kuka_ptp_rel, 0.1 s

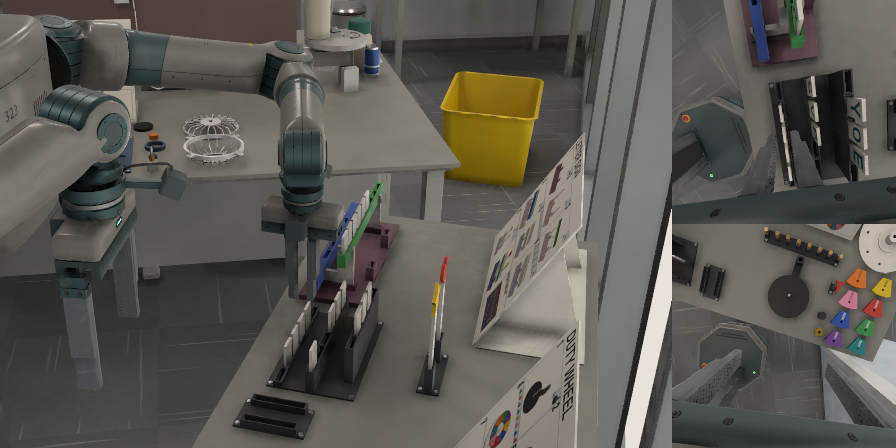R joints 105 79 -80 138 -70 104 -118, 363 -382 333, 0 0 -100, 0 -100 0, 128. L joints 78 33 -91 115 77 -88 -17, 519 116 103, 0 1 -100, 99 -16 0, 21. Torso joints 732. Base. Camera 682 -1197 921, -7 88 -46, 100 9 2

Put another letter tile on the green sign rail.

L: PTP_REL {A1 -0.93, A2 -0.12, A3 -0.46, A4 -0.62, A5 -1.07, A6 0.68, A7 -0.27}
